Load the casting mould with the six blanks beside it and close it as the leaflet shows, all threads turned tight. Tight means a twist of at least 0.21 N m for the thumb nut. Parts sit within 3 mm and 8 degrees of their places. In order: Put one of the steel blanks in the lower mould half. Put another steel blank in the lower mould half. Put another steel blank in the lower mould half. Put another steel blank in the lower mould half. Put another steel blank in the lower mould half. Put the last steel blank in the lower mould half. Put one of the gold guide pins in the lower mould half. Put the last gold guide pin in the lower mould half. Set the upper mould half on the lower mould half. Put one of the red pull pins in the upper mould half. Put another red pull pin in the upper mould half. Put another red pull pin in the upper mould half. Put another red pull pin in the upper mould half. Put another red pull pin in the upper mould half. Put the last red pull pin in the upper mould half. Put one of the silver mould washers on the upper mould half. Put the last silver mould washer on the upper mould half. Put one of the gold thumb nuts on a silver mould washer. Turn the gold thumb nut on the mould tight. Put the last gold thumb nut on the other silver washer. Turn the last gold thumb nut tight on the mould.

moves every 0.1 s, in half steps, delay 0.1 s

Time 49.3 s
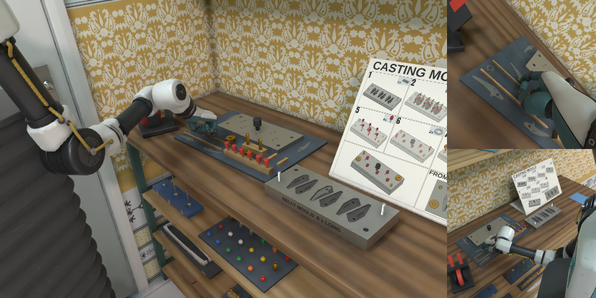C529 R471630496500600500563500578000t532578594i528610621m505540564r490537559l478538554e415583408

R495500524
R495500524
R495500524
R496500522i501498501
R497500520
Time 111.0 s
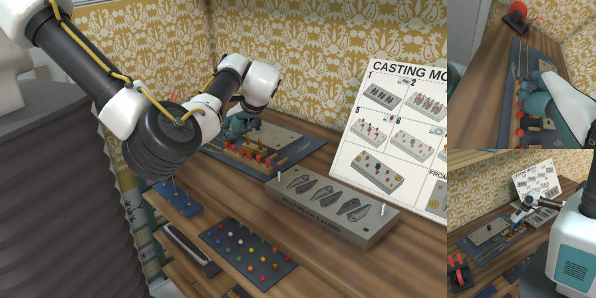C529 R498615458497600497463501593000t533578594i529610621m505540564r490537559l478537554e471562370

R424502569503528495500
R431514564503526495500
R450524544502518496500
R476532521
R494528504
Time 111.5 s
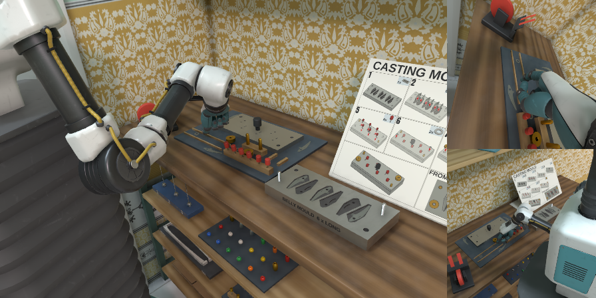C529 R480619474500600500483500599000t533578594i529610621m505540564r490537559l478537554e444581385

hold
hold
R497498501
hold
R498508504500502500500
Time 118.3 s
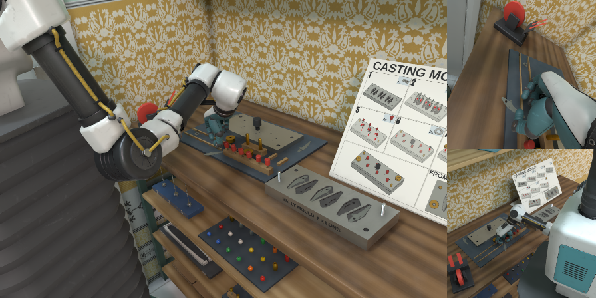C529 R481624478493600498466499594011t517528606i518565608m506544574r490540566l479539560e448581394

Rt500499500i500499500m500500501r499500500l501500500
Rt500503499i500498499m500500499r500500499l500500499
R497502501t500501500i499501500m500500501r500500501l500500501
R497514501t500502500
R497524501i500501501
R499530502502500501500
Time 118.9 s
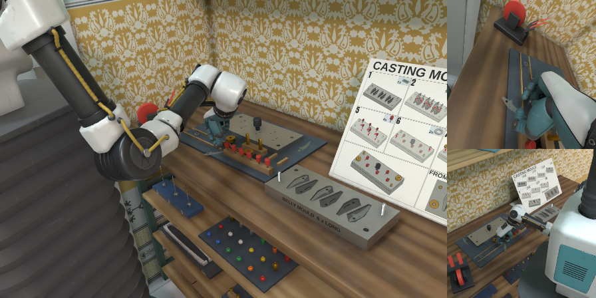C529 R481625478493600498466499594009t517530606i518563607m506543574r490540566l478539560e447581395

R499532502l500500499
R498528499500500500500
R498520499
R497508501
hold
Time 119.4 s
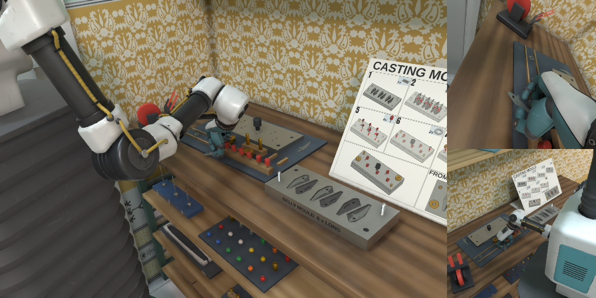C529 R481633478492600499466498594008t517530606i518564608m506544574r490540566l478539559e446581396

hold
Rt500504501i500495501
Ri500495500
R498502499i500495500
R498500499t500503500i500495500
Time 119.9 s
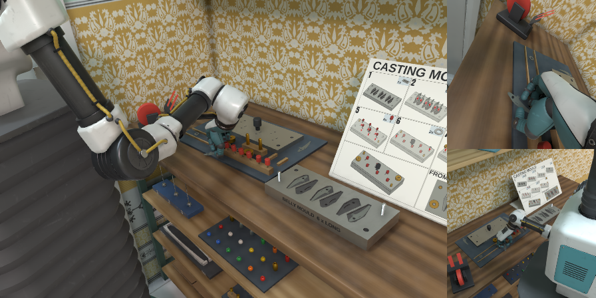C529 R481633478493600499466498594005t517532606i518561608m506544574r490540566l478539559e446581396

Ri500495500
Rt500503500i501495500
Rt500499500i500499500
R498500499t500501498i500498498m500500498r500500498l501500499
R498500499t500502498i500497498m500500497r500500497l501500497
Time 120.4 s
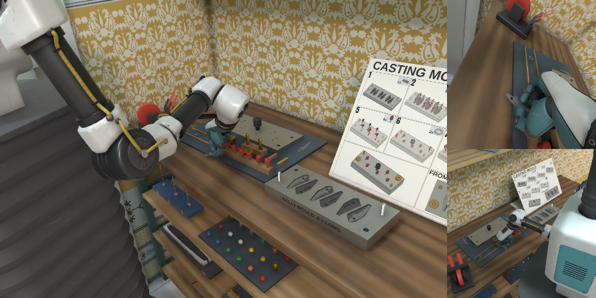C529 R481633478493600499466498594001t517534607i519557609m506544574r490540566l478539559e446581396

Rt501503498m500500497r500500497
Rm500500497r500500497l501500497
Rt500503499m500500497r500500497
Rm500500497r500500497l500501498
R497496501m500500497r500501498
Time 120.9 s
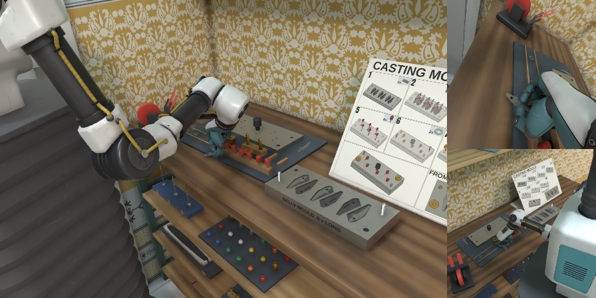C529 R481633478492600499466498594001t518534606i518557608m507544570r490540562l479539556e446581396

R497488501
R497480501
R498476499m500500499r499501499l500501499
R498474499t500502499
R499474502m500500501l500500501
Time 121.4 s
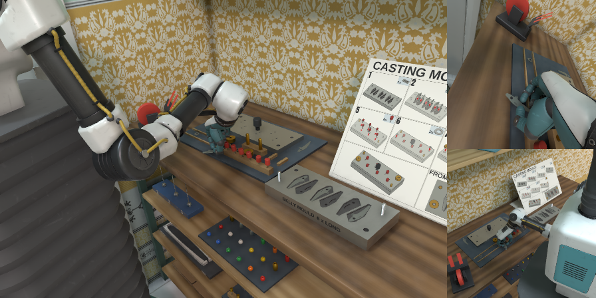C529 R481630478492600499466499594001t518534606i518557608m507544567r490541560l479540554e447581395

R499478502r500500501
hold
hold
hold
R498474499500502500500
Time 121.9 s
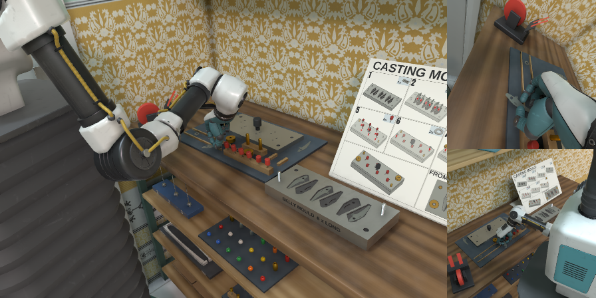C529 R481626478492600499466499594001t518534606i518557608m507544568r490541560l478540555e448581395

R502450496500506500500
R510430485499522497500
R519426476499538497500
R524438470499548497500
R528460467500552496500
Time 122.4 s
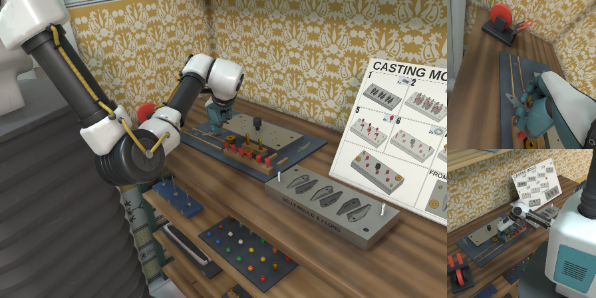C529 R484613475494600500481499598001t518534606i518557608m507544568r490541560l478540555e451579387

R529476465500556496500
R529486465500556496500
R529492465500556496500t500503499
R528496467500556496500i501496498r500500499l501500499
R528498467501556498500m500500499
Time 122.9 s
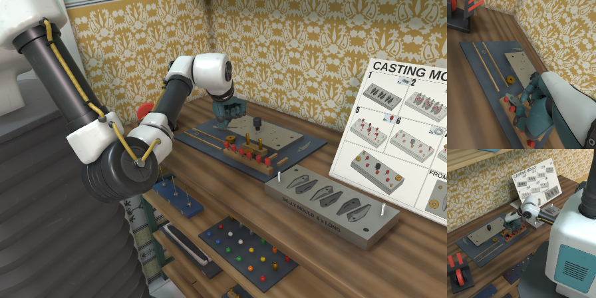C529 R493607466498600502532499595001t518534606i518557608m507544568r490541560l478540555e450576374

R531500466501556498500
R531500466502556496500t500504498
R529500465502556496500
R531498466502556496500
R531498466502556496500
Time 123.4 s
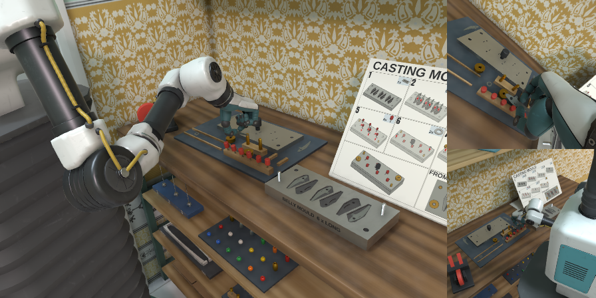C529 R501607456501600504575496566001t518534607i519556608m507544567r490541560l479540554e444577370

R532500465503558499500
R533500463504556500500
R536498460505554498500
R538498457504556497500
R542498454505556498500
